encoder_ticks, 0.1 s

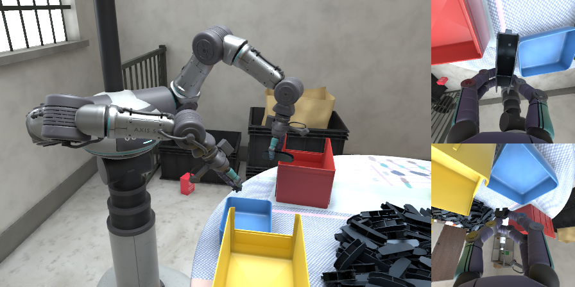R joints 112 5 72 75 -58 -44 -114, 395 108 167, 19 57 -80, -98 12 -14, 0, tips 0 -6 96, 8 11 98, -8 -5 92. L joints 146 1 -25 90 16 -66 87, 334 281 166, -11 -8 -99, 46 -89 2, 12, tips 0 12 95, 8 -11 96, -8 -11 96. Torso joints 184. Camera 868 -291 527, -74 54 -40, 58 81 1
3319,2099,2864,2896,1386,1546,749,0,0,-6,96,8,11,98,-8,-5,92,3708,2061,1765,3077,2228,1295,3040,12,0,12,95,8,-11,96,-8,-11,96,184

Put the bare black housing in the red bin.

3346,2081,2818,2863,1379,1547,839,0,0,8,89,8,-4,91,-8,-5,92,3725,2110,1733,3084,2186,1319,2962,0,0,-16,77,8,15,80,-8,14,80,184
